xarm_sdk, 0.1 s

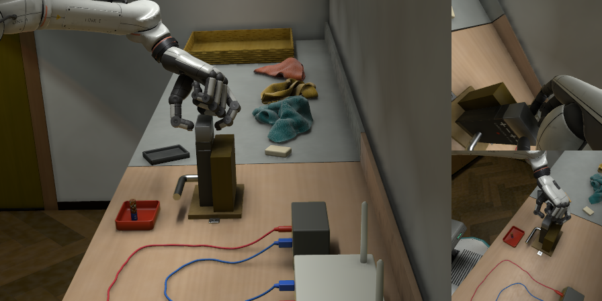R 677 234 183, -8 -47 -88, 98 -20 1, 26, tips 22 34 154, 23 100 156, 9 62 96, -15 59 83, -31 58 75. Camera 529 -1362 734, 11 93 -35, 99 -14 -5
arm.set_servo_cartesian([677.1, 233.6, 183.1, 179.1, 28.5, 78.2])
arm.set_gripper_position(164)
arm.move_thumb(22.5, 33.5, 154.0)
arm.move_index(23.4, 100.3, 156.0)
arm.move_middle(9.2, 61.9, 96.2)
arm.move_ring(-14.5, 59.3, 82.7)
arm.move_little(-31.4, 57.6, 74.8)

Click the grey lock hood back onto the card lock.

arm.set_servo_cartesian([677.7, 233.8, 184.0, 179.1, 28.6, 78.3])
arm.set_gripper_position(173)
arm.move_thumb(23.5, 31.5, 155.0)
arm.move_index(23.4, 101.3, 157.0)
arm.move_middle(9.2, 61.9, 104.1)
arm.move_ring(-13.5, 55.3, 88.7)
arm.move_little(-30.4, 55.6, 82.9)
